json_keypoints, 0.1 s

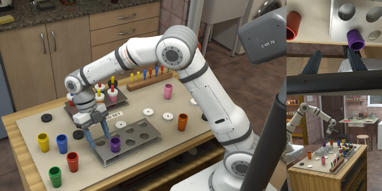R 411 324 1023, -42 -12 -90, 23 -97 2, 57. Base. Camera -305 631 1815, 66 -44 -61, -53 -85 5
{"arm": {"points": [461.4, 338.1, 1131.3, 402.7, 361.6, 1022.3, 420.1, 286.8, 1023.9]}, "base": [0.0, 0.0, 0.000]}

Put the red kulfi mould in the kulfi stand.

{"arm": {"points": [448.2, 364.6, 1139.4, 408.1, 394.4, 1023.7, 420.5, 318.7, 1025.4]}}
